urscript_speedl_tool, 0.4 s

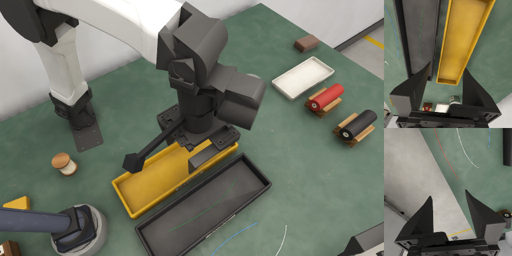R 247 439 6, -1 100 5, -36 -5 93, 75. L -31 441 222, 2 100 4, -58 -2 81, 75. Camera 1410, -1 84 55, 100 2 0

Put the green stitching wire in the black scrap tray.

speedl(in_tool([0.000, 0.000, 0.000, 0.00, 0.00, 0.00]), a=5) # right
rq_move(0) # right
speedl(in_tool([0.004, 0.012, 0.006, -0.02, 0.01, 0.04]), a=5) # left
rq_move(1) # left
